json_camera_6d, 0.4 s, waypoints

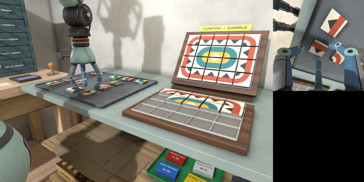R -197 -21 666, 2 95 32, 61 -26 75, 65, tips 0 -40 146, 35 20 147, -35 21 147. Base. Camera 229, -1 -95 -31
{"arm": {"position": [-0.197, -0.021, 0.666], "rotation": [-0.791, -0.184, 0.584, 0.612, -0.265, 0.745], "gripper": 0.065, "thumb": [0.000, -0.040, 0.146], "index": [0.035, 0.020, 0.147], "middle": [-0.035, 0.021, 0.147]}, "base": [0.000, 0.000, 0.000]}

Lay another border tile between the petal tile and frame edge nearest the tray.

{"arm": {"position": [-0.196, -0.005, 0.672], "rotation": [-0.791, -0.185, 0.584, 0.612, -0.265, 0.745], "gripper": 0.064, "thumb": [0.000, -0.038, 0.146], "index": [0.032, 0.019, 0.147], "middle": [-0.033, 0.019, 0.147]}, "base": [0.000, 0.000, 0.000]}
